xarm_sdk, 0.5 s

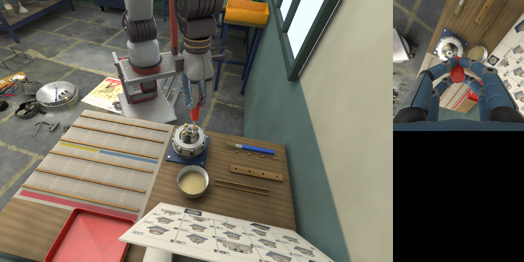R 868 11 271, 7 0 -100, 100 -7 7, 1, tips 19 -9 147, 18 9 147, -18 8 146, -18 -8 146. Camera 1223 -175 626, -56 31 -77, 43 90 5
arm.set_servo_cartesian([867.8, 11.0, 270.7, 176.1, -0.4, 86.2])
arm.set_gripper_position(9)
arm.move_thumb(19.3, -8.7, 147.0)
arm.move_index(18.4, 8.6, 146.5)
arm.move_middle(-18.4, 8.2, 146.4)
arm.move_ring(-18.4, -8.0, 146.3)

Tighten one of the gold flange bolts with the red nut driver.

arm.set_servo_cartesian([865.9, 9.0, 268.9, 177.3, -0.4, 18.0])
arm.set_gripper_position(0)
arm.move_thumb(18.4, -8.4, 146.6)
arm.move_index(18.4, 8.1, 146.2)
arm.move_middle(-18.4, 7.6, 145.9)
arm.move_ring(-18.4, -7.3, 145.8)
